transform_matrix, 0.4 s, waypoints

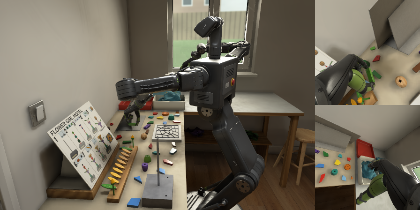R 380 -369 1117, 0 0 -100, 100 0 0, 96, tips 15 -12 123, 21 106 124, 4 106 125, -13 107 122, -28 104 102. L 441 225 906, 0 1 -100, -97 -25 -1, 30, tips 15 -15 124, 15 -76 126, 6 -44 67, -10 -41 60, -21 -40 54. Base. Camera -433 1173 1438, 55 -77 -31, -82 -58 -2
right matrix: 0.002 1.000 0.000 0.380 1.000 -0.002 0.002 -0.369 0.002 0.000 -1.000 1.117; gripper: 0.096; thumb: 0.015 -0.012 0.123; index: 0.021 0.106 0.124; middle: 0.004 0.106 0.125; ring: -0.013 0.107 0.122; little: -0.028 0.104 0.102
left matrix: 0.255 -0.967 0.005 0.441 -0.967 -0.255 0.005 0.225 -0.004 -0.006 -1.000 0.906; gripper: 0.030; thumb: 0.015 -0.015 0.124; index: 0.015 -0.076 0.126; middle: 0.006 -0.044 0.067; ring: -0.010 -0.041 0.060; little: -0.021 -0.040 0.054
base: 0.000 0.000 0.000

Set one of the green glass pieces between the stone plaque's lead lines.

right matrix: 0.002 1.000 0.000 0.380 1.000 -0.002 0.003 -0.370 0.003 0.000 -1.000 1.118
left matrix: -0.173 -0.985 -0.003 0.370 -0.985 0.173 0.001 0.149 0.000 0.003 -1.000 0.905; gripper: 0.016; thumb: 0.015 -0.020 0.124; index: 0.015 -0.071 0.124; middle: 0.006 -0.044 0.066; ring: -0.010 -0.040 0.061
